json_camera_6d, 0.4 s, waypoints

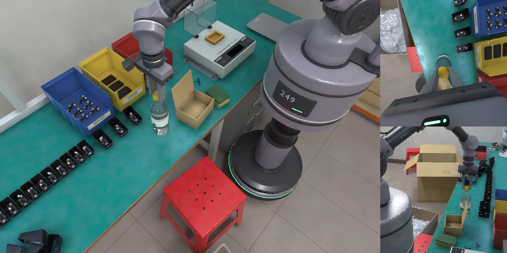R -110 -108 894, -3 56 83, -76 -55 35, 31. Camera 1644, 2 -56 -83
{"arm": {"position": [-0.110, -0.108, 0.894], "rotation": [-0.649, 0.619, -0.443, -0.760, -0.547, 0.349], "gripper": 0.031}}

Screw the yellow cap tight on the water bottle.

{"arm": {"position": [-0.110, -0.103, 0.903], "rotation": [-0.963, 0.212, -0.168, -0.270, -0.799, 0.537], "gripper": 0.000}}
